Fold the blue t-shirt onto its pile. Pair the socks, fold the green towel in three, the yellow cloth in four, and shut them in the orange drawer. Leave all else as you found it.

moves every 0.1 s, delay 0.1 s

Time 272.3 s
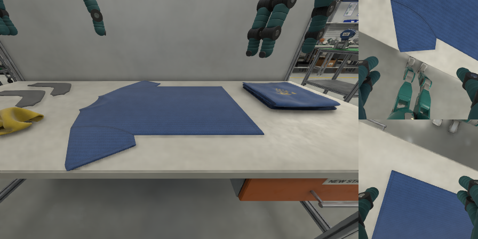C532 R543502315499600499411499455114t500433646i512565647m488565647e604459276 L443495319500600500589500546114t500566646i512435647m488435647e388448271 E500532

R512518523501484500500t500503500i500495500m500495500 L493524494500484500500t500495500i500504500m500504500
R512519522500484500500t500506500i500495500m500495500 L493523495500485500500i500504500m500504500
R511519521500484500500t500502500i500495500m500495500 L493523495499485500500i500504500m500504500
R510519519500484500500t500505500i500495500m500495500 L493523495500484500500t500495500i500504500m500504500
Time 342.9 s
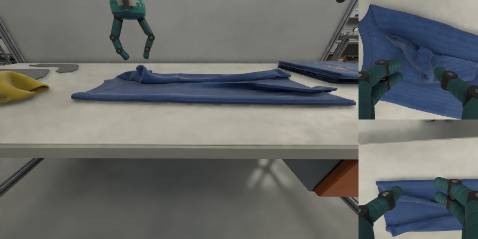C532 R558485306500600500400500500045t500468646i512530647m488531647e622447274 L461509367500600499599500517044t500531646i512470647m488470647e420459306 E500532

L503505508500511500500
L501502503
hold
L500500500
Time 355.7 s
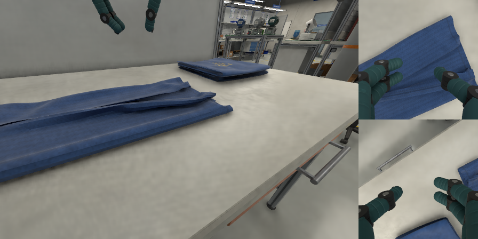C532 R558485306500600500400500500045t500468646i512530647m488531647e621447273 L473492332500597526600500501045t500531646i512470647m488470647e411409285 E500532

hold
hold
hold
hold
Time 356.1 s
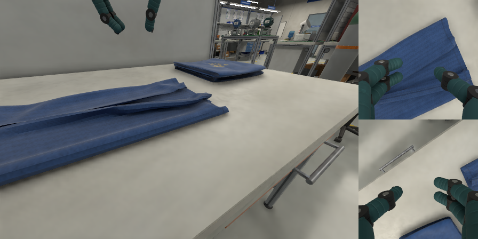C532 R558484306500600500400500500045t500468646i512530647m488531647e622447274 L473492332500597526600500501045t500531646i512470647m488470647e411410285 E500532

R494503501500492500500 L502502504499503500500
R488506502500485500500 L504504506498507501500
R486508503500482500500 L505506508498508501500
R486508503500482500500 L505505509498508501500
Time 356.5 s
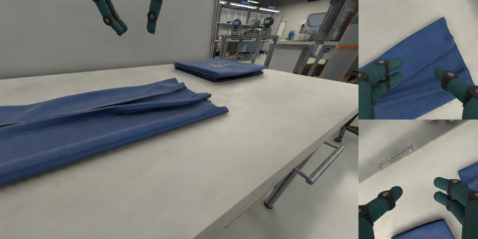C532 R556486306500600500401500489045t500468646i512530647m488531647e620449276 L474493333501597524600500496045t500531646i512470647m488470647e412411287 E500532

R486507503500482500500 L505505508498508501500
R486507503500482500500e491502511 L505505507498508501500
R486507503500482500500e493496508 L505505508498508501500
R485507503500482500500e491499510 L505505508498508501500
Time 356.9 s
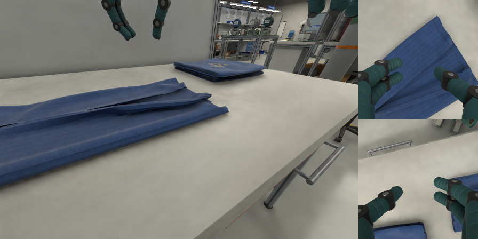C532 R550489308500600500407500462045t500468646i512530647m488531647e616451282 L476495336502598521599502484045t500531646i512470647m488470647e414414290 E500532

R486507502500483500500e491506511 L505506507497508501500
R486507503500482500500e490505511 L506504508498509501500
R486508503500482500500e490507511 L505505508498508501500
R486507503500482500500e489506511 L505505508498508501500
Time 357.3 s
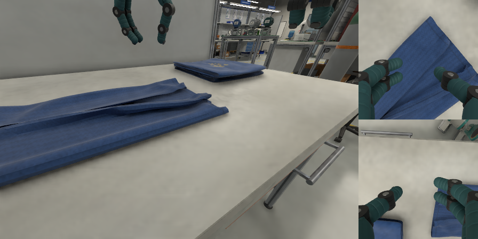C532 R544492309501600500421500438045t500468646i512530647m488531647e612452287 L478497340503599517596503471045t500531646i512470647m488470647e417417293 E500532

R486507503500482500500 L505505508498508501500
R486507502500482501500e491502508 L505505508498508501500
R486507502500483501500e490496507 L505505508498508501500
R486507503500483500500e490499508 L505505508498508501500
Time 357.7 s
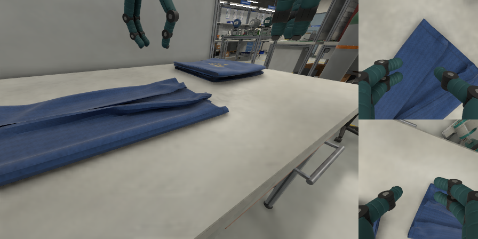C532 R537496310500600500444500417045t500468646i512530647m488531647e606453292 L481500344503599513591503458045t500531646i512470647m488470647e421422297 E500532

R486507503500482500500e489505509 L505505508498508501500
R486508503500482500500e489507509 L505505508498508501500
R486508503500482500500e487504509 L505505508498508501500
R486507502500482500500e489505508 L505505508498508501500
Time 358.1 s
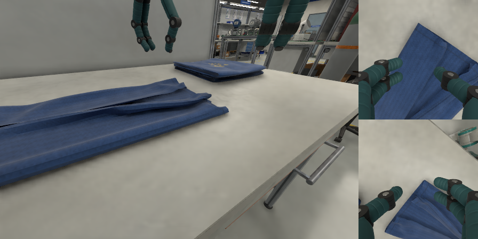C532 R530499311500600499468500405045t500468646i512530647m488531647e600455296 L483502347503600509585503447045t500531646i512470647m488470647e425426300 E500532

R486507502500482500500 L505505508498508501500
R487507503500483500500 L505505508498508501500
R487507503500483500500 L505505508498507501500
R486507502500482500500 L505505508498508501500
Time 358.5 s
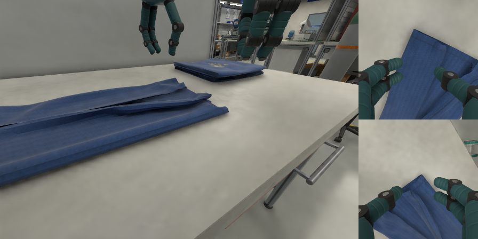C532 R525502312500600500492500400045t500468646i512530647m488531647e596458299 L485504350502600506578502438045t500531646i512470647m488470647e428429302 E500532

R486507502500482500500 L505505507498508501500
R486508503500482500500 L505505508498508501500
R486508503500483500500 L506505508498508501500
R487507503500484501500 L505505507498507501500
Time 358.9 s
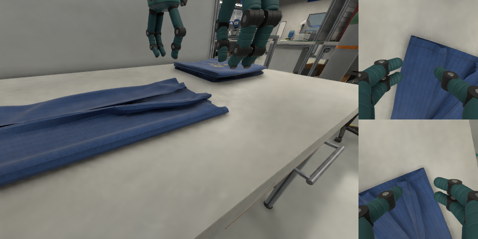C532 R518506314501600499523499403045t500468646i512530647m488531647e589461302 L487506354501600502569500428045t500531646i512470647m488470647e434435304 E500532

R492504502500490501500 L503503504499504501500
hold
hold
R500500499501500500500 L499500500500500500500
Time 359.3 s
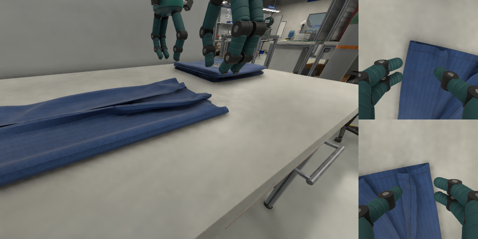C532 R515507314500600499535499406045t500468646i512530647m488531647e587462303 L489507356500600500565500424045t500531646i512470647m488470647e436436305 E500532

hold
hold
R501508499500498500500t500501500m500499500 L501508501500503500500t500499500
R502516498500495500500i500499500 L501517502500505500500t500498500i500501500m500501500
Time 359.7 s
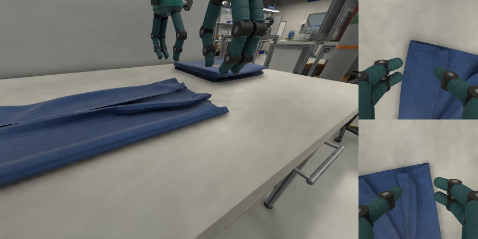C532 R515507314500600500535500406045t500468646i512530647m488531647e587462303 L488507356500600500565500424045t500531646i512470647m488470647e436436305 E500532

R502520497499494500500 L501521503500506500500t500499500
R501520497500494500500t500501500 L501520503500506500500t500499500
R501520497500494500500t500501500i500499500m500499500 L501520502500506500500i500501500m500501500
R501520497500494500500 L502519503500505500500t500499500
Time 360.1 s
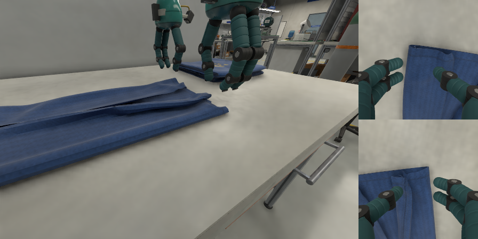C532 R516515313500600500542500409043t500469646i512530647m488530647e588466302 L489515357500600500558500419043t500530646i512470647m488470647e437441306 E500532

R502520497500494500500t500505499i500496499m500497499 L501520503500505500500i500502500m500501500
R502519497500495500500t500501500i500499500m500499500 L501519502500506500500i500501500m500501500
R501511498500497500500 L501512502
R500503499 L501503501
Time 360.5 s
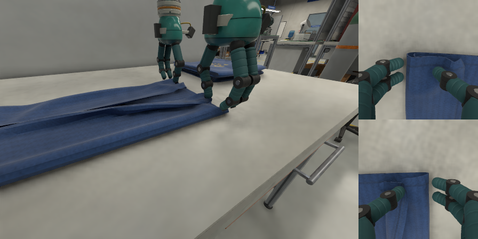C532 R516524312500600500550500414039t500472645i512528647m488528646e589472301 L489525358500600499550500414041t500529646i512472647m488471647e439448307 E500532

hold
hold
hold
R500502500 L500501500
R500503500 L500503500
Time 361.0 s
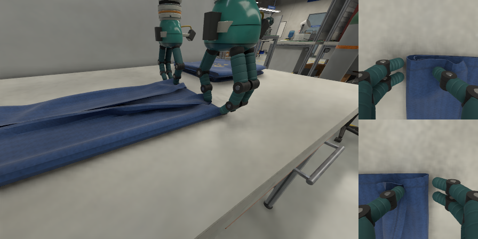C532 R516525312500600500551500414040t500471646i512528647m488528647e589472301 L489525358500600500551500414041t500529646i512472647m488472647e439448307 E500532

R500504500 L500504500
R500504500 L500504500
R500504500 L500503500
R500505500 L500503500
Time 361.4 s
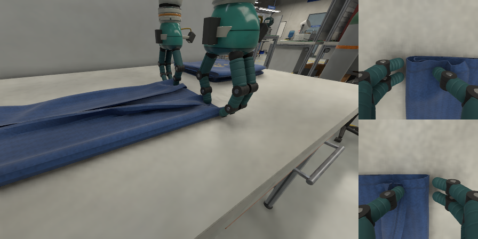C532 R516526312500600500551500414040t500471646i512528647m488528647e589472301 L489526358500600500551500414041t500529646i512472647m488472647e439449308 E500532

L500503500
Rt500499500 L500503500
hold
L499503500
hold
Rt500498501
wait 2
R500503500t500501500i500498499m500498499 L500503500t500498500i500502500m500502500
R499503501t500508498i500493498m500493498 L500504499t500492498i500506499m500506499
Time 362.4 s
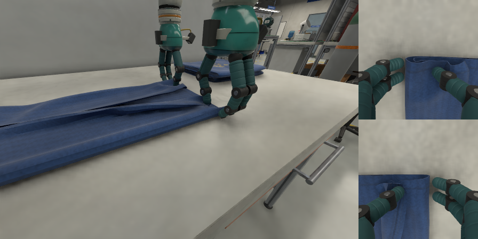C532 R516527312500600501551501414040t500471645i512528647m488528647e590473301 L489527358500600499551499414040t500529645i512472647m488472647e439449308 E500532

R499503502t500504501i500495500m500495500 L501504498t500496500i500505500m500505500
R499503502t500499501i500500501m500501501 L501503498t500489497i500509498m500509498
R499503502t500511497i500491498m500492498 L501503498t500478492i500517494m500517494
R499504503t500523491i500481493m500481494 L500503498501500500500t500471486i500524491m500523491
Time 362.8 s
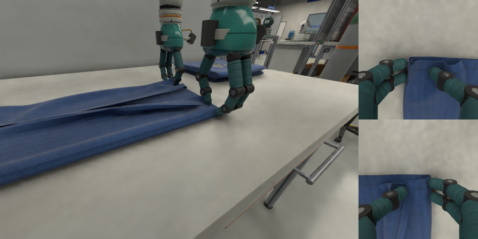C532 R516527312500600501551501414031t500476645i512524647m488524646e589473302 L490527357500600499551499414028t500523644i512478646m488478646e439449308 E500532

R499504503t500529486i500476490m500476491 L500502499t500476489i500520493m500520493
R499502502t500522490i500481493m500481493 L501501498t500488496i500512497m500512497
R498501502t500512496i500488497m500487496 L502501497
R498502503t500507498i500493499m500490497 L502502498t500490497i500510497m500510497
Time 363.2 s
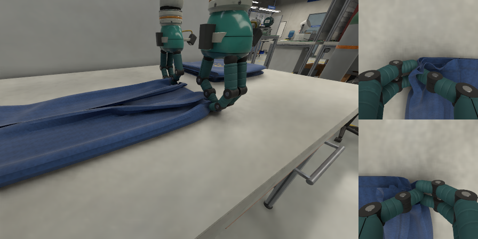C532 R515528313500600500551500414000t500499636i512504640m488508641e588473302 L490528356500600500551500414000t500505639i512491643m488491643e439448307 E500532

R499503503t500509497i500491498m500487496 L501503498t500489495i500512496m500512496
R499503503t500508497i500492497m500488496 L501504497t500489495
R498504503t500511495i500490496m500486495 L502504497t500484491i500517492m500517493
R498505503t500510495 L502504496
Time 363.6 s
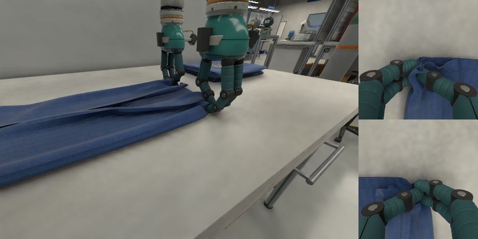C532 R515529314500600500551500414000t500499638i512503642m488508643e587474302 L491528356500600500551500414000t500505640i512491644m488491644e438448308 E500532

R499505503t500514492i500487494m500483493 Lt500481489i500518491m500518491
R499504503t500516491i500486493m500482492 L501504497i500519491m500519491
R499504503 Lt500481489
Rt500516490i500486492 L500505499
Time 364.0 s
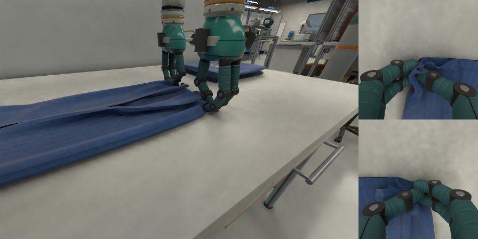C532 R514529316500600500551500414000t500500639i512501642m488507643e587474302 L492528354500600500551500414000t500504640i512492644m488491644e438448308 E500532

Rt500516490m500482491 L500505499
Rm500481491 L500504499
R500503501
hold
R500504501
hold
Lt500481488
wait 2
R500499500 L499500500
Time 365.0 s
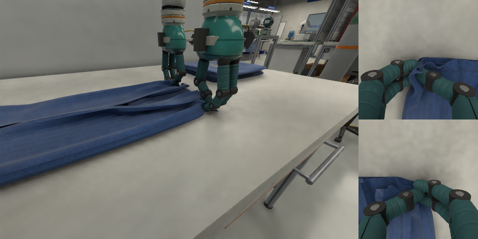C532 R514529316500600500551500414000t500500639i512501642m488506644e586474302 L492528354500600501551500414000t500504640i512492644m488491644e438448308 E500532

R500495499 L498497500
R499492498t500517490 L498493500
R499490498i500486492 L498491500
R499490498t500517489i500485492m500481490 L498490500t500480488i500519490
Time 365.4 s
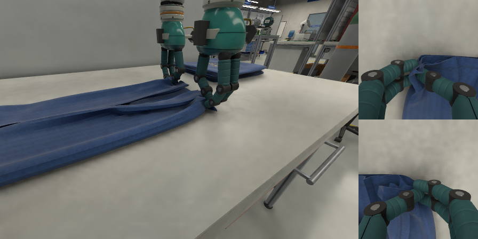C532 R513526315500600500551500414000t500500640i512501642m488506644e586473302 L491525354500600500551500414000t500505641i512492644m488491644e438447307 E500532

R500490498t500517489m500480490 L498491500
R499490498 L498491501
R499491498500500499500 L497492501499500501500
R499494499t500518488i500484491 L498495500m500519490
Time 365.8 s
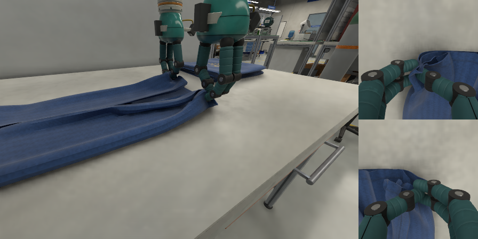C532 R513522314500600500550500414000t500500640i512501643m488506644e586471303 L490521354500600500550500414000t500504641i512492644m488491644e436444307 E500532

hold
L500500500
hold
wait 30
R498491497501500499500 L497491500501500498500
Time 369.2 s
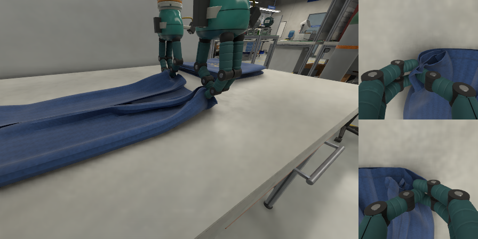C532 R513521314501600500551499414000t500500640i512501643m488506645e585470303 L490521354499600499550500414000t500504641i512492644m488491644e437444307 E500532

R496481495 L493481501502500497500
R494477494502500498500 L491477501502500497500
R495479493e492479504 L491478500501500498500
R495480494501500498500e493473503 L491479500501500498500
